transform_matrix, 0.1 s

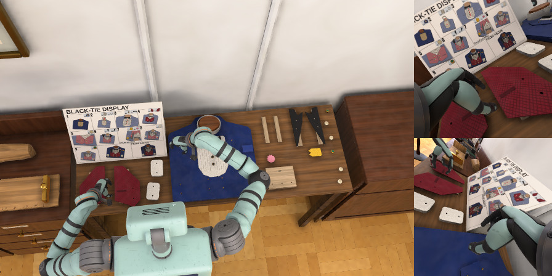R 500 -83 982, -10 11 -99, 54 84 4, 28, tips 12 11 104, 13 67 105, 5 36 62. L 371 230 909, 2 -33 -94, -100 0 -2, 25, tips 13 -13 105, 13 -64 105, 5 -36 62. Base. Camera -230 -76 2761, 40 -7 -91, -11 -99 3
right matrix: -0.838 0.537 -0.095 0.500 0.527 0.843 0.111 -0.083 0.140 0.043 -0.989 0.982; gripper: 0.028; thumb: 0.012 0.011 0.104; index: 0.013 0.067 0.105; middle: 0.005 0.036 0.062
left matrix: -0.009 -1.000 0.021 0.371 -0.945 0.002 -0.328 0.230 0.328 -0.023 -0.944 0.909; gripper: 0.025; thumb: 0.013 -0.013 0.105; index: 0.013 -0.064 0.105; middle: 0.005 -0.036 0.062
base: 0.000 0.000 0.000

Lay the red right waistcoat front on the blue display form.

right matrix: -0.748 0.656 -0.102 0.480 0.642 0.753 0.143 -0.057 0.171 0.041 -0.984 0.982; gripper: 0.023; thumb: 0.012 0.015 0.104; index: 0.013 0.062 0.105; middle: 0.006 0.036 0.062
left matrix: -0.008 -1.000 0.023 0.370 -0.945 0.001 -0.327 0.230 0.326 -0.024 -0.945 0.899; gripper: 0.022; thumb: 0.013 -0.014 0.105; index: 0.013 -0.063 0.105; middle: 0.005 -0.036 0.061
